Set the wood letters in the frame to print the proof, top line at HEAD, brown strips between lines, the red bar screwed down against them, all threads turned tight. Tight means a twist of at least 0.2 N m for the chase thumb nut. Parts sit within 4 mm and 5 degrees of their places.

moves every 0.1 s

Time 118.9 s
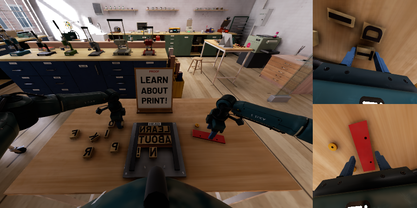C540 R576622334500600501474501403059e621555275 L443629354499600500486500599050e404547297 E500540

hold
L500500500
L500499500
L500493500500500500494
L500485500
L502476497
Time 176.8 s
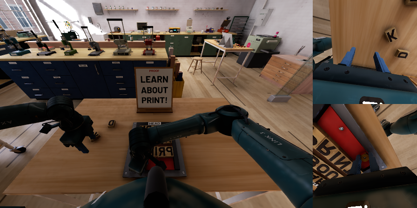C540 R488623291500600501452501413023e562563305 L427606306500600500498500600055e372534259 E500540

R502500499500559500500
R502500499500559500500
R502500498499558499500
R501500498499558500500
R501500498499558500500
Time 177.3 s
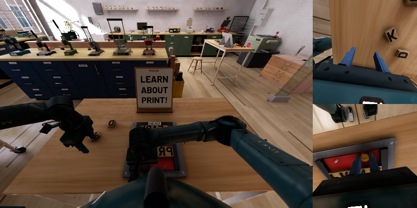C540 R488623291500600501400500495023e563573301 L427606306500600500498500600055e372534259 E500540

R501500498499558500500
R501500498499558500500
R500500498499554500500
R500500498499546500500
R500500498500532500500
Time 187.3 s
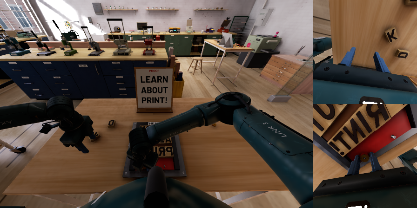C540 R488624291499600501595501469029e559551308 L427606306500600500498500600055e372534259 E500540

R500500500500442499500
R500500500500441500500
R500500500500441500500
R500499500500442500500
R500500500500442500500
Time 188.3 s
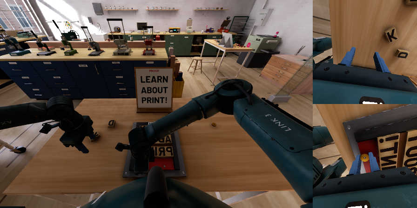C540 R488624291500600501495499600023e556542309 L427606306500600500498500600055e372534259 E500540

R500500500
R500500500500503500500
R500500500500517500492
R500500500500533500500
R500500500500546500500
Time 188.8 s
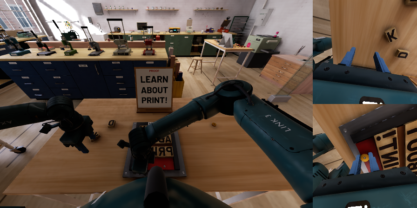C540 R488624291500600501520499598023e556543309 L427606306500600500498500600055e372534259 E500540

R500500500500554500500
R500500500500558500500
R500500500500559500500
R500500500500558500500
R501500501500558500500
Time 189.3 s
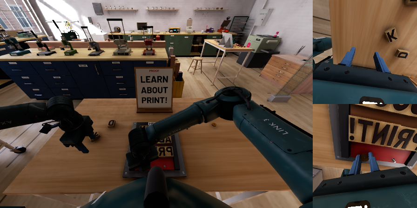C540 R488624291500600501596500529023e558548308 L427606306500600500498500600055e372534259 E500540

R501500501500559500500
R501500501500559500500
R501500501500559500500
R501500500500559500500
R501500500500559500500
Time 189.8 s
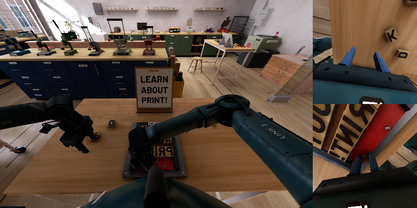C540 R488624291500600501568501426023e560554307 L427606306500600500498500600055e372534259 E500540

R502500500500558500500
R502500500500558500500
R502500500500559500500
R502500500500559500500
R502500499500559500500
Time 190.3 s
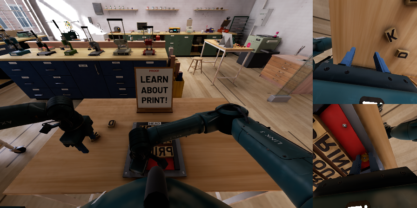C540 R488624291500600501463501407023e562562305 L427606306500600500498500600055e372534259 E500540

R502501499500558500500
R502501499500558500500
R502501499499559500500
R501501498499559500500
R501501498499558500500
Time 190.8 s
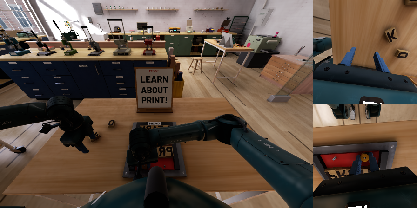C540 R488624291500600501400500493023e563571301 L427606306500600500498500600055e372534259 E500540

R501501498499558500500
R501501498499558500500
R501501498499557500500
R500501498499550500500
R500501498499540500500
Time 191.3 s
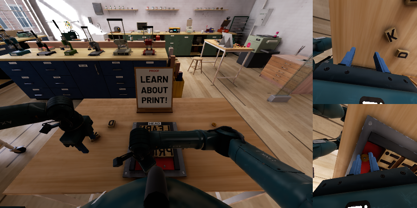C540 R488624291500600501446499584023e562581295 L427606306500600500498500600055e372534259 E500540

R500501498499523500500
hold
hold
R500501499499499500510
R500501499499499500507
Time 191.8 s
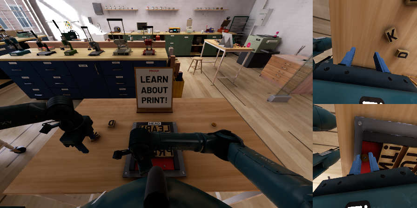C540 R488624291500600501464499593023e562583294 L427606306500600500498500600055e372534259 E500540

hold
R500500499500500500500
R500499500500498500500
R500500500500487500500
R500500500500474500500
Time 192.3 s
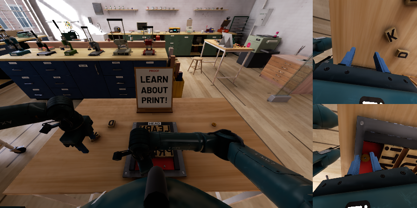C540 R488624291500600501456499590030e562583295 L427606306500600500498500600055e372534259 E500540

R500500500500459500500
R500500500500447500500
R500500500500443500500
R500499500500442500500
R500499500499441500500
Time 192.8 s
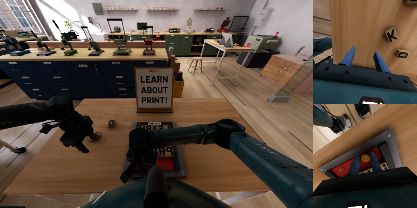C540 R488624291500600501401500515030e563573300 L427606306500600500498500600055e372534259 E500540

R500500500499441500500
R500500500500442501500
R500500500500442501500
R500500500500442500500
R499500500500442500500
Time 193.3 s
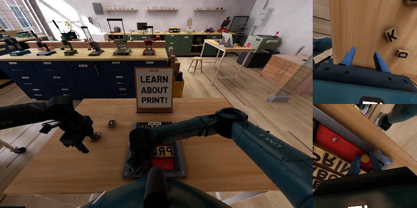C540 R488624291500600501443501418030e562564304 L427606306500600500498500600055e372534259 E500540

R500500500500441500500
R500500501500443500500
R500500500500454500500
R500500500500467500487
R500499500500482500500
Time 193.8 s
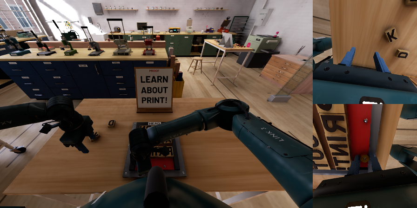C540 R488624291500600501532501405026e561557307 L427606306500600500498500600055e372534259 E500540

hold
hold
R500500499500502500500
R500500499500514500492
R500500499500528500500
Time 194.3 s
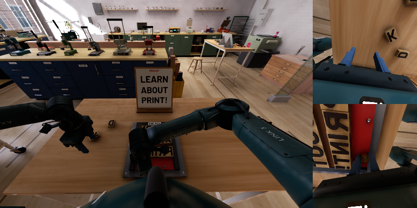C540 R488624291500600501528501404023e561557306 L427606306500600500498500600055e372534259 E500540

R500500499500543500500
R500500499500554500500
R500500499500558500500
R500500500500559500500
R500500500500559500500
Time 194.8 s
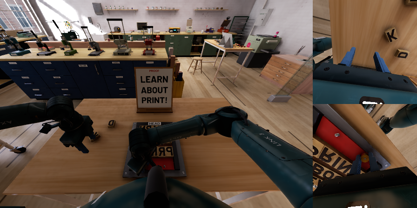C540 R488624291500600501437501422023e562565304 L427606306500600500498500600055e372534259 E500540

R500500500500560500500
R500500500500560500490
R500500500500560500490
R501500500500559500500e501514493
R501500501500557500500
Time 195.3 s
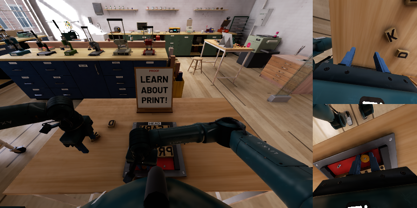C540 R488624291499600501403499523025e563574300 L427606306500600500498500600055e372534259 E500540

R501500501500549499500
R501501500500537499500
R501501499500520500500
hold
hold
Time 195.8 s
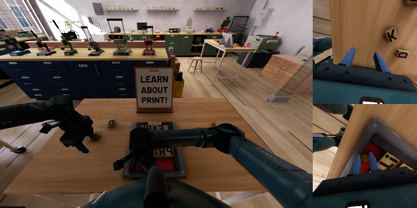C540 R488624291499600501429499570023e563578297 L427606306500600500498500600055e372534259 E500540

R501501499500510499500
R501501499500518499500
R501500499500518500500
R501500499500515500500
R501500499499509500500
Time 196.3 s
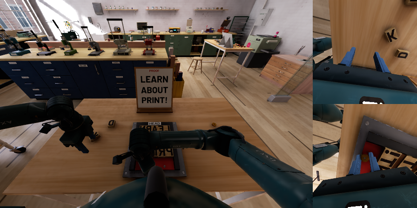C540 R488624291499600501448498585024e563581296 L427606306500600500498500600055e372534259 E500540

hold
hold
R501501499500500499510
R501501499500500499505
hold
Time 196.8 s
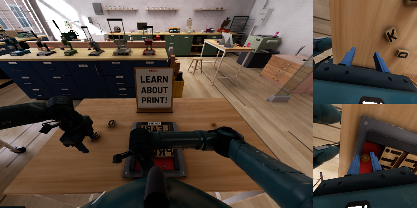C540 R488624291500600501451499587029e562581296 L427606306500600500498500600055e372534259 E500540

hold
R500497500
R500491500
R504488502500497500500
R511489507500491500500
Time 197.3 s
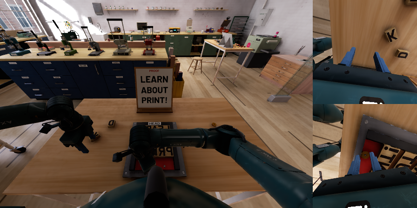C540 R490620292500600501447499585029e563580297 L427606306500600500498500600055e372534259 E500540

R523491515500482500505
R535493521500474500500
R544496526500467500500
R549499529500463500500
R552500531499460500500
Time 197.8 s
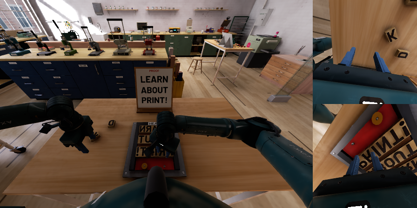C540 R512618305500600501409499542034e584570297 L427606306500600500498500600055e372534259 E500540

R553500532500459500500
R552500532500460500500
R552500531500460500500
R552500531500459500500
R553500531500459500500
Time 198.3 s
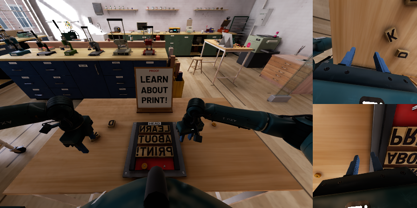C540 R541618323500600500406500467034e606559289 L427606306500600500498500600055e372534259 E500540

R553500531500459500500
R552500531501459500500
R552500531501459500500
R552500531501459500500
R552501531500460500500
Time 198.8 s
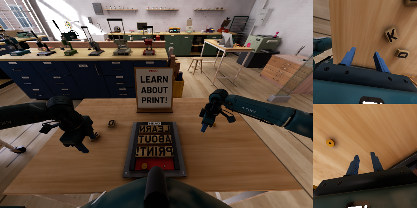C540 R567617339499600501449500414034e616553282 L427606306500600500498500600055e372534259 E500540

R552502531500460499500
R546504528501463500500
R539507523501469500500
R528509516501477499500
R515510509500487499500
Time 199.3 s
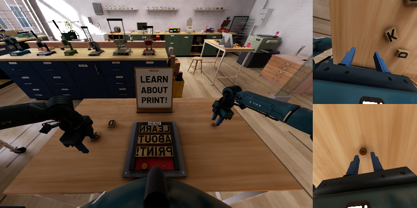C540 R591621353500600501510501400034e615552282 L427606306500600500498500600055e372534259 E500540

R506509504500494500500
hold
hold
hold
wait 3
R499500500
